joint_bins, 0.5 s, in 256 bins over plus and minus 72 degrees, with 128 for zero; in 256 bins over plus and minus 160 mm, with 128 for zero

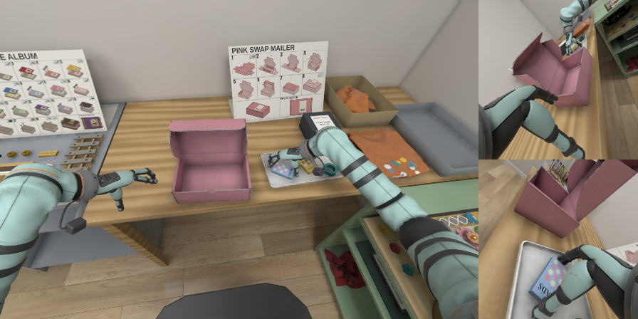R joints 32 42 -19 91 90 -81 -11, 521 -232 798, -1 0 -100, 56 83 0, 81, tips 12 -11 103, 18 87 105, 4 89 105. L joints 16 42 -3 126 89 -92 15, 428 210 893, 9 -11 -99, -65 75 -14, 81, tips 13 13 102, 17 -90 104, 4 -92 104. Torso joints 231. Base. Head -8 43. Camera 147 -12 1349, 62 -10 -78, -14 -99 2

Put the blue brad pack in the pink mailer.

128 128 128 128 128 128 128 218 128 133 129 128 123 128 128 122 128 128 128 128 128 128 128 128 253 128 128 128 128 128 128 128 128 128 128 128 128 128 128 128
